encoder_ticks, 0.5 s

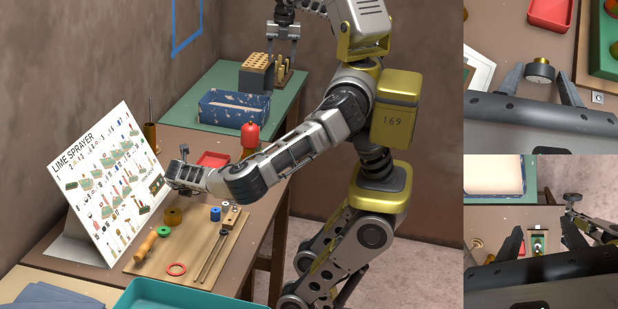R joints 109 78 -84 119 -74 110 121, 334 -335 292, 0 0 -100, -97 -23 0, 64. L joints 58 50 -82 85 123 -48 101, 463 130 26, 4 -76 -64, -100 -5 -1, 57. Torso joints 395. Base. Camera -106 1689 1021, 25 -85 -47, -95 -30 4
3292,2932,1094,3400,1211,3296,3422,64,2702,2612,1114,3011,3443,1504,3196,57,395,0,0,2048

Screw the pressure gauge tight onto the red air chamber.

3292,2933,1094,3400,1211,3295,3422,64,2720,2612,1099,3022,3419,1506,3227,36,396,0,0,2048
